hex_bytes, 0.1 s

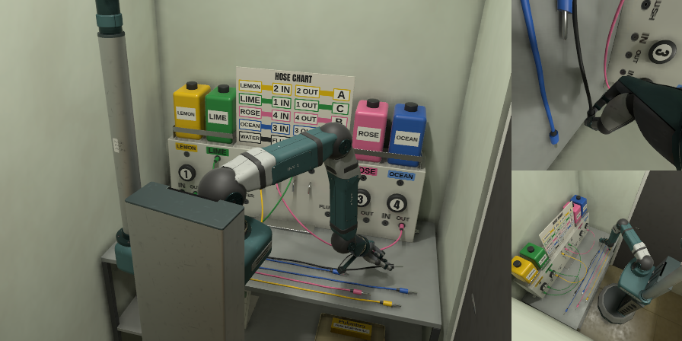R 445 1007 1317, 81 57 -17, 11 14 98, 5, tips 15 30 124, 16 55 126, 7 45 63. Base. Camera 1072, 0 45 89, 100 -1 0

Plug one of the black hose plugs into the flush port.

7C78907727BB795746FFF800800800800800800800800800800800800
